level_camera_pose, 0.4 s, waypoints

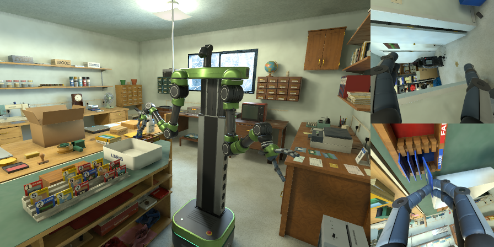R -412 445 1734, -10 84 -53, 85 -20 -49, 0, tips 0 -8 144, 12 7 147, -12 6 147. L 488 390 840, 32 31 -89, -10 95 29, 126, tips 0 75 145, 12 -74 147, -12 -74 147. Base. Camera 587, 0 22 98, 100 -1 0
R397611684490584447585480451000t500500500i500500500m500500500 L622598460532531411490595529126t500500500i500500500m500500500 B500500500

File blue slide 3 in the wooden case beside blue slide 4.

R397614684491583446585478453000t500507497i500492497m500493496 L622598460532532411490595531126 B501500500
